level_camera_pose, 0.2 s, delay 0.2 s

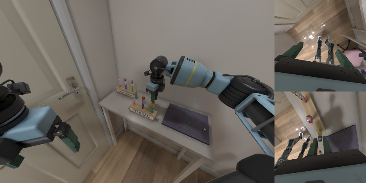R 100 361 414, 0 100 0, 68 0 73, 18. L -211 244 86, 0 100 0, 97 0 26, 110. Base. Camera 1341, 0 60 80, 100 0 0
R525590354500600500568500573018 L447561272500600500597500526110 B500500500

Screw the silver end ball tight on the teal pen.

R525590354500600500565500576011
